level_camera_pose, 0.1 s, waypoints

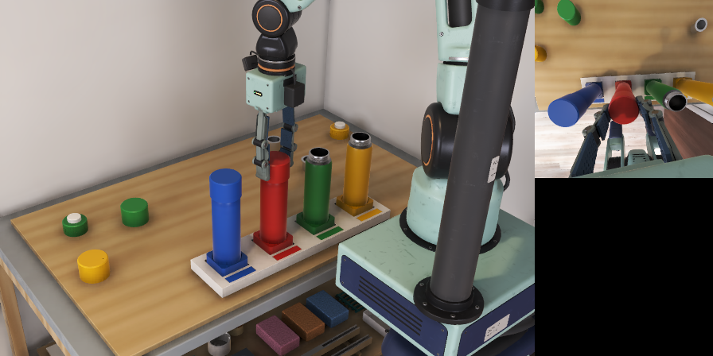R 23 646 1126, 1 100 0, 65 0 76, 54. Base. Camera 864, 1 52 86, 100 -1 0
R506661532501600500565500576054 B500500500

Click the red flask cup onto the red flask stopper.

R506662532500600500566500575046
